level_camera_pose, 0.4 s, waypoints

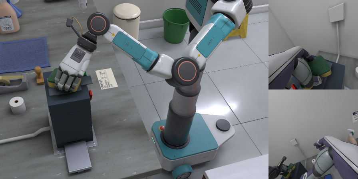R -134 549 1079, -13 43 -89, -99 -4 12, 93, tips 15 -10 122, 21 103 119, 4 105 123, -13 105 119, -28 101 98. L -197 734 733, -35 94 1, 32 11 94, 47, tips 17 -13 123, 21 -75 123, 4 -75 123, -13 -70 120, -28 -71 108. Camera 1004, 4 72 69, 100 -5 0
R467637520487543411401496512093t500500500i500500500m500500500r500500500l500500500 L451683433465594501532511594047t500500500i500500500m500500500r500500500l500500500

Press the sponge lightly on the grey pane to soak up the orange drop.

L451671433465594501532510594033t498496499i500503499m500501500r500503499l500501500
